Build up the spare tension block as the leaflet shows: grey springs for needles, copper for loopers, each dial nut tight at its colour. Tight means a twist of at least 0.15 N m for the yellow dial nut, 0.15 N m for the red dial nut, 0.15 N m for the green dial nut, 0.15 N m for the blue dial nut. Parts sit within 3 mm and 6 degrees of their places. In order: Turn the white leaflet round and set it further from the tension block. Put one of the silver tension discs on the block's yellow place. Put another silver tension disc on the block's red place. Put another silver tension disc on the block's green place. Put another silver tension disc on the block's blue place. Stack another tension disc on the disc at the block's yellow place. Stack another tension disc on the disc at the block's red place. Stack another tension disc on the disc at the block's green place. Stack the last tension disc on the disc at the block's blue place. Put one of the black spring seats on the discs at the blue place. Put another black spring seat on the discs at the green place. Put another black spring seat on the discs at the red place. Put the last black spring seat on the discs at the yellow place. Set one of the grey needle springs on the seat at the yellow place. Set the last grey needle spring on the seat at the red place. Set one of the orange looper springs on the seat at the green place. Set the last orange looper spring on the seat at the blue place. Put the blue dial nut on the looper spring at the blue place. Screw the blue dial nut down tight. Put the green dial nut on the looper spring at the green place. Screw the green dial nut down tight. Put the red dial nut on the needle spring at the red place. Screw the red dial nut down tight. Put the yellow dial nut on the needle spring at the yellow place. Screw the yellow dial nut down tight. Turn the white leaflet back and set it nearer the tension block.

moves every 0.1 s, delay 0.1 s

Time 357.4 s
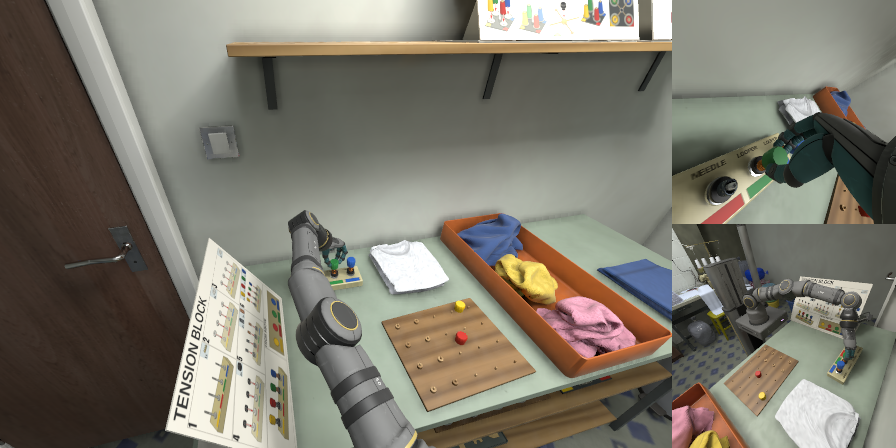C534 R501646420500600500580500560020t513522604i521555605m506556605e499600325

Rt502513497i498493498m499493497
R500499499500499500500t501505499i499497499m500497499
R500499499500497500500t500499500i500501500m500501500
R500499500500484501500
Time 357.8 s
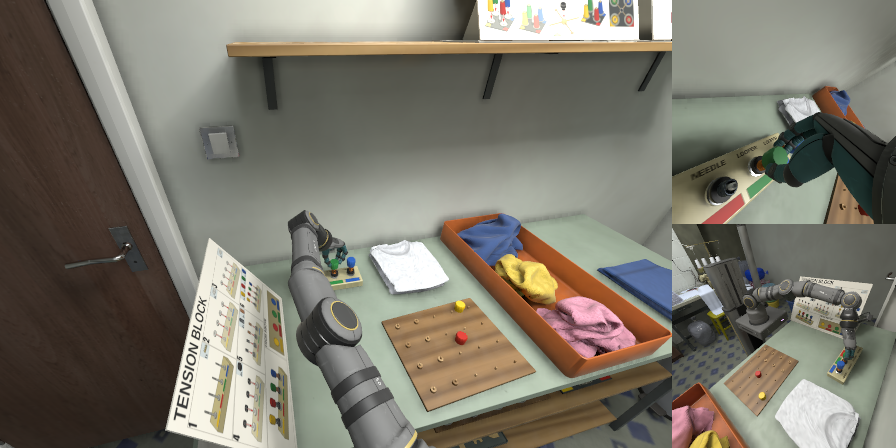C534 R501646420500600500580500559021t513522604i521555605m505556605e499600325

R501499500500467501500t500498500i500501500m500502500
R501500499500451500500t500498500i500502500m500502500
R501501498500440500500t500498500m500502500
R501502498500435500500t499498500i500502500
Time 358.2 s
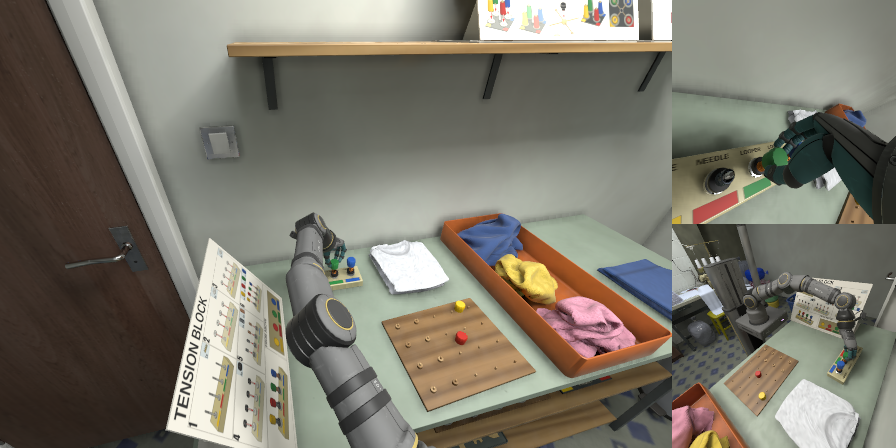C534 R502646420499600500560501580026t513519604i521557605m505559606e496591320

R500501499500432500500t499499500i500502500m500501500
R500498500501432500500
R500495501502431501500t500501500
R500494502502431501500e559514525
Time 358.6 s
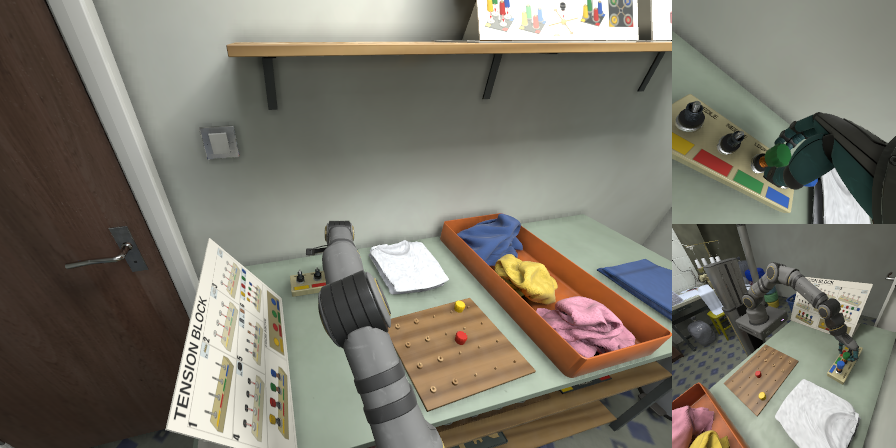C534 R501648419501600498490502599029t513518604i521560606m505560606e511578320

R501494502502432502500e546535531
R502496502501441503500
R503498501500461503500i499500500
R504499500500480502500
